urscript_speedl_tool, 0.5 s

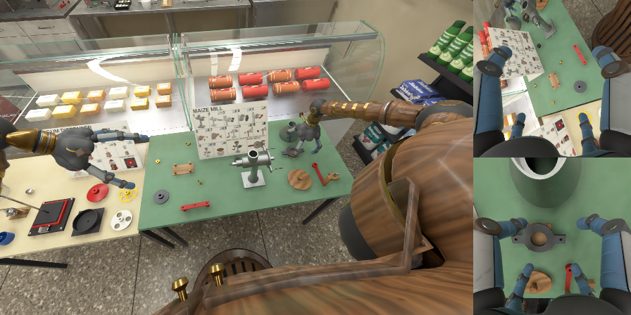R 379 835 658, 0 100 0, 82 0 -57, 134, tips 0 -77 179, 77 0 179, 0 77 179, -77 0 179. L -381 510 348, 55 78 30, 40 7 -91, 195, tips 0 110 179, 110 0 179, 0 -110 179, -110 0 179. Base. Camera 900, 0 83 56, 100 0 0

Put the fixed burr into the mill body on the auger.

speedl(in_tool([0.008, 0.008, 0.060, 0.00, 0.00, 0.00]), a=5) # right
rq_move(80) # right
set_thumb([0.000, 0.000, 0.000]) # right
set_index([0.000, 0.000, 0.000]) # right
set_middle([0.000, 0.000, 0.000]) # right
set_ring([0.000, 0.000, 0.000]) # right
speedl(in_tool([0.000, 0.000, 0.000, 0.00, 0.00, 0.00]), a=5) # left
rq_move(0) # left
set_thumb([0.000, 0.000, 0.000]) # left
set_index([0.000, 0.000, 0.000]) # left
set_middle([0.000, 0.000, 0.000]) # left
set_ring([0.000, 0.000, 0.000]) # left
set_base([0.000, 0.000, 0.000])
